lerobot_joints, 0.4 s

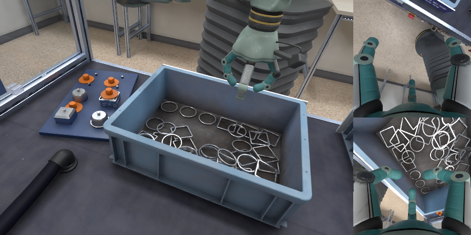R joints 25 82 -19 129 -135 123 -64, 322 -420 150, 1 -1 -100, -44 -90 0, 48, tips 0 -32 133, 27 16 133, -27 16 133. L joints 120 25 -94 89 -105 123 -68, 480 107 378, 0 0 -100, 0 -100 0, 142, tips 0 82 147, 71 -41 147, -71 -41 147. Torso joints 382. Base. Camera 596 -815 443, -60 46 -65, 55 83 7
{"right_j1.pos": 25.2, "right_j2.pos": 82.1, "right_j3.pos": -19.3, "right_j4.pos": 129.1, "right_j5.pos": -135.2, "right_j6.pos": 122.7, "right_j7.pos": -64.4, "right_grip.pos": 34, "right_thumb_x.pos": 0.0, "right_thumb_y.pos": -32.1, "right_thumb_z.pos": 132.6, "right_index_x.pos": 27.2, "right_index_y.pos": 16.2, "right_index_z.pos": 132.7, "right_middle_x.pos": -27.4, "right_middle_y.pos": 15.8, "right_middle_z.pos": 133.0, "left_j1.pos": 120.3, "left_j2.pos": 25.2, "left_j3.pos": -94.1, "left_j4.pos": 89.0, "left_j5.pos": -105.4, "left_j6.pos": 123.1, "left_j7.pos": -67.6, "left_grip.pos": 100, "left_thumb_x.pos": 0.0, "left_thumb_y.pos": 82.0, "left_thumb_z.pos": 146.6, "left_index_x.pos": 71.1, "left_index_y.pos": -41.1, "left_index_z.pos": 146.5, "left_middle_x.pos": -71.1, "left_middle_y.pos": -41.1, "left_middle_z.pos": 146.5, "t1.pos": 382.3, "forward.pos": 0.0, "left.pos": 0.0, "turn_left.pos": 0.0}

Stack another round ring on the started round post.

{"right_j1.pos": 18.0, "right_j2.pos": 74.6, "right_j3.pos": -23.6, "right_j4.pos": 127.1, "right_j5.pos": -144.7, "right_j6.pos": 116.7, "right_j7.pos": -62.8, "right_grip.pos": 34, "right_thumb_x.pos": 0.0, "right_thumb_y.pos": -31.7, "right_thumb_z.pos": 132.7, "right_index_x.pos": 28.0, "right_index_y.pos": 16.3, "right_index_z.pos": 132.8, "right_middle_x.pos": -27.6, "right_middle_y.pos": 15.9, "right_middle_z.pos": 132.5, "left_j1.pos": 120.2, "left_j2.pos": 25.3, "left_j3.pos": -94.0, "left_j4.pos": 89.3, "left_j5.pos": -105.4, "left_j6.pos": 122.9, "left_j7.pos": -67.3, "left_grip.pos": 100, "left_thumb_x.pos": 0.0, "left_thumb_y.pos": 82.0, "left_thumb_z.pos": 146.6, "left_index_x.pos": 71.1, "left_index_y.pos": -41.1, "left_index_z.pos": 146.5, "left_middle_x.pos": -71.1, "left_middle_y.pos": -41.1, "left_middle_z.pos": 146.5, "t1.pos": 383.6, "forward.pos": 0.0, "left.pos": 0.0, "turn_left.pos": 0.0}
